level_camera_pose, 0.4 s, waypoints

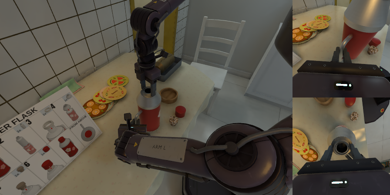R -9 435 498, 1 100 0, 64 -1 -77, 56. L -71 562 420, 5 47 88, 100 0 -6, 11. Base. Camera 689, -3 70 72, 100 4 0
R498609375501600500564499423056 L482640355505547588600500494011 B500500500

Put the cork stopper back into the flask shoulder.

R498608375501600500563499423072 L482640355505547588600500494000
